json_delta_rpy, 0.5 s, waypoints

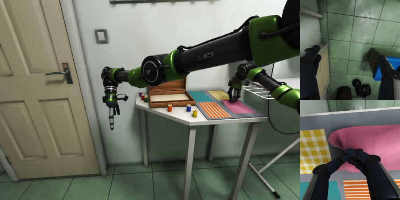R 698 -80 809, 0 0 -100, -100 0 0, 0, tips 0 -10 144, 12 1 145, -12 1 145. L 529 683 818, 0 0 -100, -100 0 0, 126, tips 0 75 145, 12 -74 147, -12 -74 147. Base. Camera -145 524 1200, 92 -5 -39, -7 -100 -4

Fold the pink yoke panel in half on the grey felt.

{"right": {"position": {"x": -0.3, "y": 0.2, "z": -4.6}, "rotation": {"roll": 0.0, "pitch": -0.1, "yaw": 0.0}, "thumb": {"thumb_x": 0.0, "thumb_y": 25.9, "thumb_z": -15.6}, "index": {"index_x": 0.0, "index_y": -19.7, "index_z": -11.9}, "middle": {"middle_x": 0.0, "middle_y": -18.9, "middle_z": -11.7}}, "left": {"position": {"x": 0.1, "y": 0.0, "z": -0.1}}}
